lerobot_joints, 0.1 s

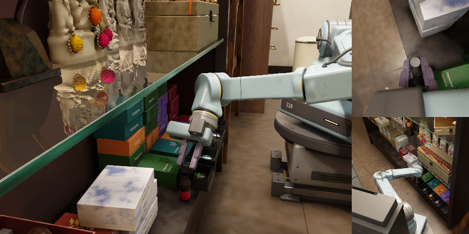R joints -57 94 -78 109 108 105 -139, 628 181 92, 49 47 -73, 73 -68 5, 20. Torso joints 14. Base. Camera 875 783 417, -32 -90 -31, -94 33 0
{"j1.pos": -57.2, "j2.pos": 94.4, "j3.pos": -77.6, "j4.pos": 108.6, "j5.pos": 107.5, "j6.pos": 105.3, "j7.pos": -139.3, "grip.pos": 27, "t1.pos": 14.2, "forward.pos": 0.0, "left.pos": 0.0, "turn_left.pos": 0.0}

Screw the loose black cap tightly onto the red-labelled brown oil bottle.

{"j1.pos": -57.5, "j2.pos": 94.8, "j3.pos": -77.6, "j4.pos": 109.0, "j5.pos": 108.8, "j6.pos": 104.8, "j7.pos": -139.7, "grip.pos": 0, "t1.pos": 14.1, "forward.pos": -0.2, "left.pos": 0.0, "turn_left.pos": 0.0}
